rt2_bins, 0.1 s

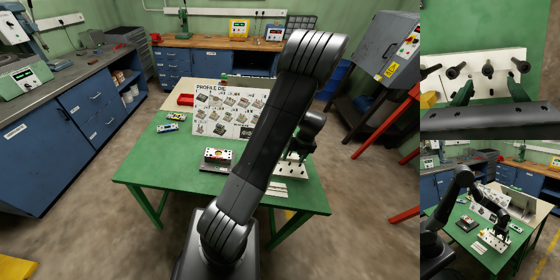R 464 -291 929, 0 0 -100, 2 -100 0, 68. Base. Camera -88 14 1538, 70 13 -70, 18 -98 0

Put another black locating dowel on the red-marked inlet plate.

0 128 128 121 128 128 128 190 128 128 128
